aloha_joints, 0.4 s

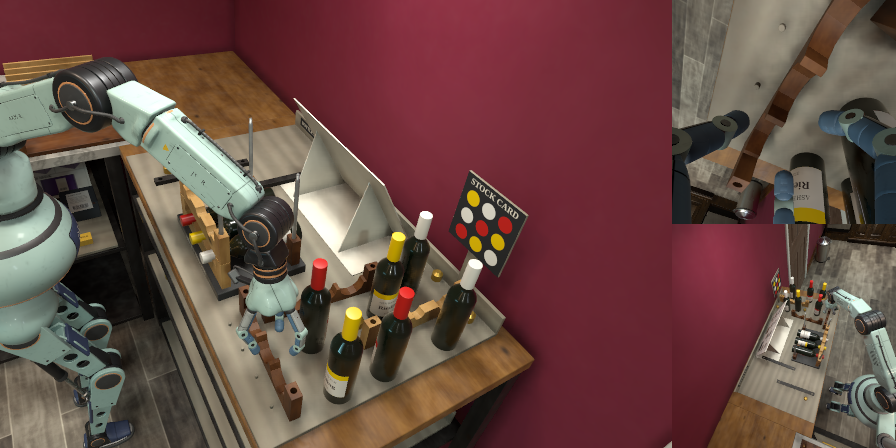R joints 54 54 62 -6 51 -47, 369 -591 97, -2 -24 -97, 100 -6 0, 65, tips 0 -40 147, 35 20 146, -35 20 147. Torso joints 311. Base. Camera 112 -1079 868, 45 61 -65, 85 -51 11
[0.950, 0.937, 1.084, -0.110, 0.885, -0.816, 0.46, 0.000, -0.040, 0.147, 0.035, 0.020, 0.146, -0.035, 0.020, 0.147, 0.311, 0.000, 0.000, 0.000]

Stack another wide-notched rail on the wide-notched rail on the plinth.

[0.952, 1.016, 1.043, -0.113, 0.846, -0.814, 0.35, 0.000, -0.032, 0.147, 0.029, 0.016, 0.146, -0.027, 0.015, 0.147, 0.311, 0.000, 0.000, 0.000]
